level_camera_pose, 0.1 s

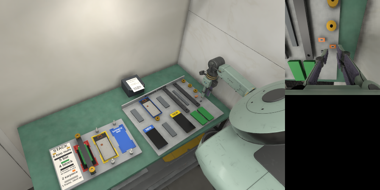R 445 968 927, 0 100 0, 82 0 57, 26. Base. Camera 1021, 3 73 68, 100 -4 0
R611742482500600500582500557026 B500500500

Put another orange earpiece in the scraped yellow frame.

R611746482500600500582500557026
